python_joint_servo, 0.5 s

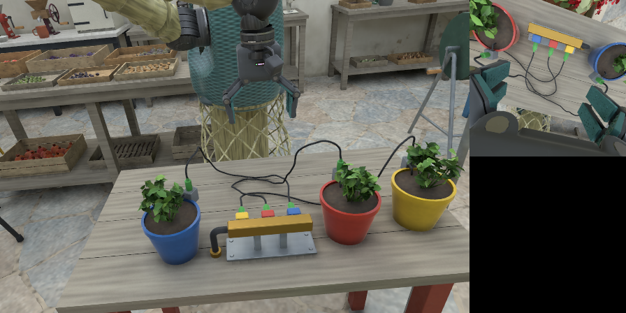R joints 124 33 61 102 -64 -76 67, 731 -97 305, 1 1 -100, -15 -99 -1, 112. Torso joints 643. Camera 1330 -246 588, -84 12 -52, 19 98 -8
arm.servo_j([2.170, 0.583, 1.059, 1.781, -1.112, -1.331, 1.169])
arm.gripper.move(0.112)
torso.move(0.643)

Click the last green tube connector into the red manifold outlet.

finish()
